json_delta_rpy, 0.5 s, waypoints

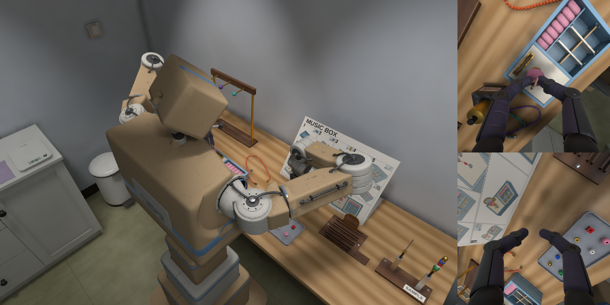R 418 -197 112, 32 6 -95, -83 -48 -30, 18, tips 0 -17 146, 0 17 146. L 337 259 115, 13 -15 -98, -75 -66 0, 5, tips 0 13 146, 0 -8 147. Base. Camera -314 -570 1069, 49 54 -69, 71 -70 -4

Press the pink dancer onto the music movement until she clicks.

{"right": {"thumb": {"thumb_x": 0.0, "thumb_y": -0.5, "thumb_z": -0.4}, "index": {"index_x": 0.0, "index_y": 0.8, "index_z": -0.2}}, "left": {"position": {"x": 0.4, "y": 1.4, "z": -4.4}, "rotation": {"roll": 4.2, "pitch": -0.3, "yaw": -6.6}, "grip": 0.00, "thumb": {"thumb_x": 0.0, "thumb_y": -9.4, "thumb_z": -4.1}, "index": {"index_x": 0.0, "index_y": 13.7, "index_z": -5.8}}}
